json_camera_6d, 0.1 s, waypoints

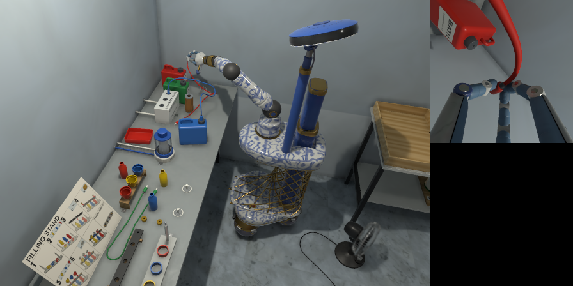R -174 -579 2262, -76 -26 59, -34 -61 -71, 9, tips 0 -17 145, 7 8 142, -3 9 143. Base. Camera 1415, 3 -73 -68
{"arm": {"position": [-0.174, -0.579, 2.262], "rotation": [-0.546, 0.747, -0.381, -0.344, -0.614, -0.710], "gripper": 0.009, "thumb": [0.000, -0.017, 0.145], "index": [0.007, 0.008, 0.142], "middle": [-0.003, 0.009, 0.143]}, "base": [0.000, 0.000, 0.000]}

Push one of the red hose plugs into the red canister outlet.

{"arm": {"position": [-0.195, -0.586, 2.283], "rotation": [-0.747, 0.467, -0.474, -0.203, -0.838, -0.506], "gripper": 0.043, "thumb": [0.000, 0.023, 0.115], "index": [-0.028, -0.017, 0.101], "middle": [0.030, -0.017, 0.100]}, "base": [0.000, 0.000, 0.000]}
